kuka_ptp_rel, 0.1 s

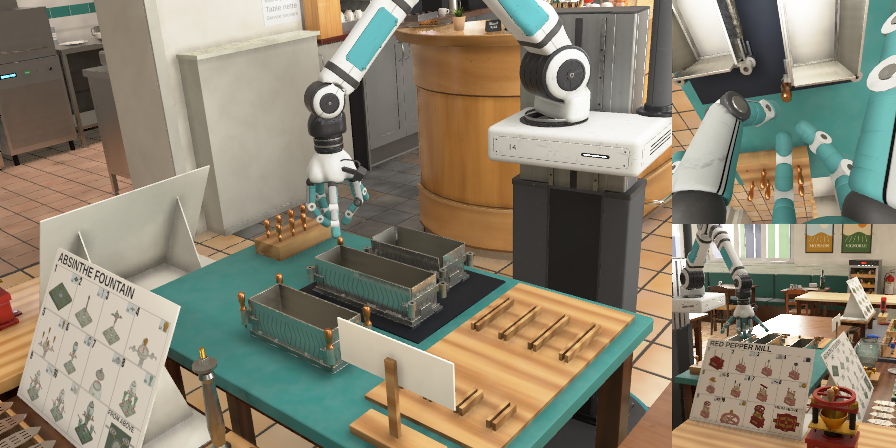R joints 35 31 107 0 42 34, 487 -293 973, 0 0 -100, 37 -93 0, 23, tips 0 -20 146, 111 -36 131, 12 16 147, -11 16 147, -108 -35 133. Torso joints 745. Base. Camera 1520 599 1497, -70 -61 -37, -62 78 -9

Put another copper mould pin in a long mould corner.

PTP_REL {A1 2.57, A2 0.58, A3 -0.89, A4 -0.03, A5 0.24, A6 -0.07}
